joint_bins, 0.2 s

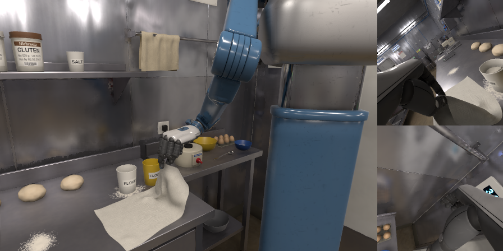R joints 74 12 -75 92 -141 91 -108, 781 106 1455, 0 0 -100, 100 0 0, 136, tips 21 -15 175, 30 148 177, 6 149 178, -18 150 173, -40 147 146. L joints -59 4 13 118 -32 -100 133, -92 540 1056, -28 29 -92, 65 -64 -40, 0, tips 22 -58 175, 24 -74 177, 9 -64 89, -14 -61 80, -31 -59 72. Torso joints 845. Camera -953 330 1446, 96 13 -24, 13 -99 1

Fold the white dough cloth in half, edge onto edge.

128 128 128 128 128 128 128 255 128 128 128 128 128 128 128 128 128 128 128 128 128 128 128 112 131 140 135 149 145 128 0 128 128 128 128 128 128 128 128 128 128 128 128 128 128 128 127
